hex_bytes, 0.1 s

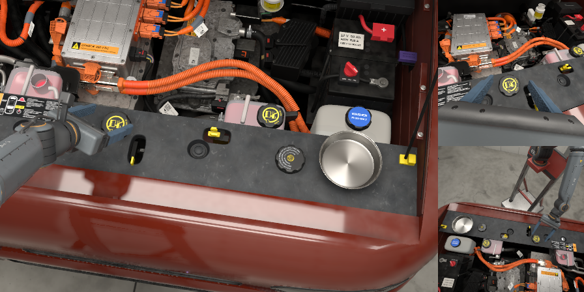R -275 1136 536, 33 76 56, 86 0 -51, 98. Camera 1201, -1 93 38, 100 1 0

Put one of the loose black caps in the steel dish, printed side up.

7C87FA86A8008008003C0
